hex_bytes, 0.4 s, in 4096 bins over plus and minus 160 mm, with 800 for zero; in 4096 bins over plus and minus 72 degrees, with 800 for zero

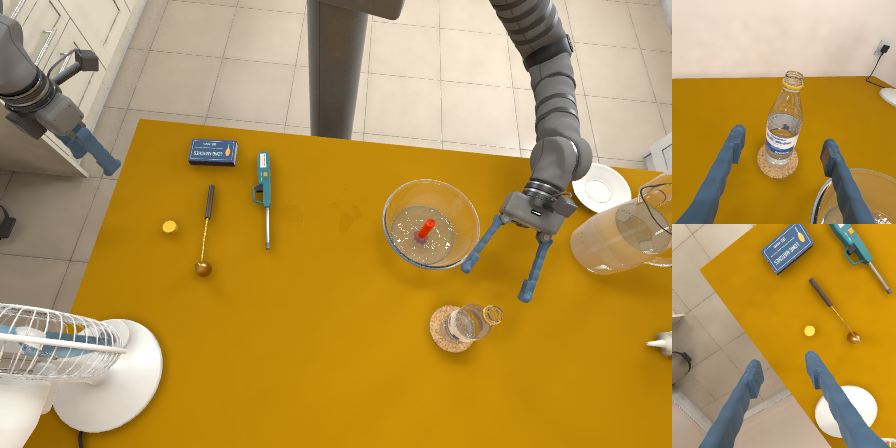R -410 599 371, 1 100 0, 88 0 -48, 56. L 331 675 171, -42 42 -80, -88 0 47, 100. Camera 1585, 4 92 38, 100 -5 0

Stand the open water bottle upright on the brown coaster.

8018008008008008008BB89E7FD6EB80080080031F
